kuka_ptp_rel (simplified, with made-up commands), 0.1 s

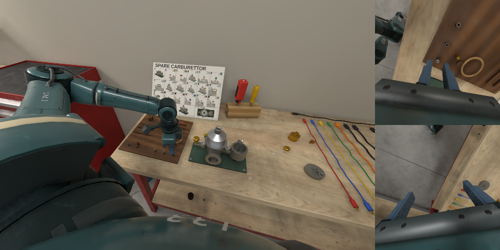R joints 123 72 -102 117 -71 103 -103, 362 -318 1100, -1 0 -100, 50 87 0, 110. L joints 94 76 -117 119 79 -69 -8, 358 338 859, 1 0 -100, 80 60 0, 24. Torso joints 400. Base. Head 38 42. Camera 96 52 1335, 59 46 -66, 61 -79 0

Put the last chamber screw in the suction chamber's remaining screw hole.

L: PTP_REL {A1 -0.78, A2 -0.35, A3 -0.22, A4 -0.43, A5 -0.54, A6 0.84, A7 0.15}
